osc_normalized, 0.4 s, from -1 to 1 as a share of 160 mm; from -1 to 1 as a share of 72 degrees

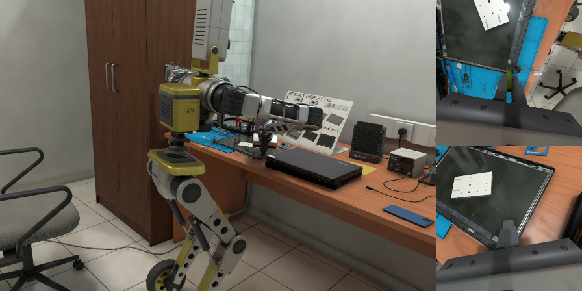R 407 46 772, 38 51 -78, 79 -61 -2, 0. L 313 310 868, -1 3 -100, -97 -23 0, 10. Base. Camera -671 -1324 1320, 49 82 -29, 86 -50 4

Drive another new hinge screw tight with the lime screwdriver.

[0.000, 0.000, 0.000, 0.000, 0.000, 0.000, 1.00, -0.004, -0.001, 0.001, -0.007, 0.019, -0.712, 1.00, 0.000, 0.000, 0.000]
